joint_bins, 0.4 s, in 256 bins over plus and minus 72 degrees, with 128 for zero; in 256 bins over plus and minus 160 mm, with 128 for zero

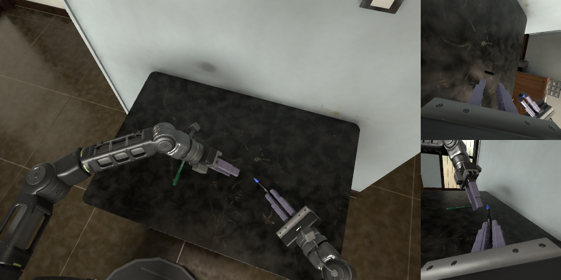R joints 95 96 100 98 126 -59 -90, 562 -335 154, 61 73 -32, 78 -47 42, 9. L joints 19 93 80 75 -78 54 -131, 607 -193 123, 10 -72 -68, -6 -69 72, 28. Torso joints 519. Camera 297 -273 1010, 40 18 -90, 33 -94 -4

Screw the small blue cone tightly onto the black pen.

137 121 131 135 128 131 142 0 116 118 112 136 106 122 147 73 128
